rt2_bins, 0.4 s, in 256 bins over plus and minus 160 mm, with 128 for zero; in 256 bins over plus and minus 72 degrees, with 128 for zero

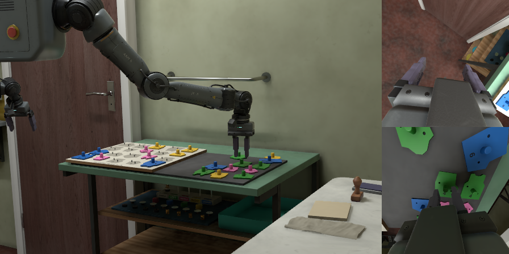R 429 -668 55, 0 0 -100, 5 -100 0, 30. L 437 330 130, 42 9 -91, 20 -98 0, 94. Base. Camera -1615 -1204 503, 93 34 -16, 34 -94 -3

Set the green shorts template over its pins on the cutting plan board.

0 128 126 127 128 128 127 173 128 128 128 128 128 128 1 128 128 128
